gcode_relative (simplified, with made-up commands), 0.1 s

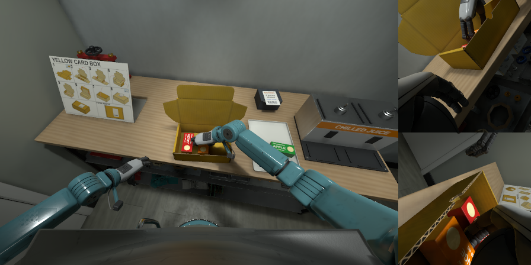R 494 -21 792, 34 -2 -94, 6 100 0, 45, tips 15 16 124, 21 76 125, 4 76 125. L 345 236 795, 12 -7 -99, -86 49 -14, 64, tips 15 -7 124, 21 -87 125, 4 -86 125. Base. Head 0 54. Camera 123 0 1406, 58 0 -81, 0 -100 0

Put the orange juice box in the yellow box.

T1 G91 G1 X0.0 Y0.0 Z0.0 A0.0 B0.0 C0.0 S29.8
T1 M100 (thumb) 0.2 -2.0 0.7
T1 M100 (index) -0.5 2.9 0.9
T1 M100 (middle) -0.2 1.6 0.9
T2 G91 G1 X0.0 Y0.0 Z0.0 A0.0 B0.0 C0.0 S64.1
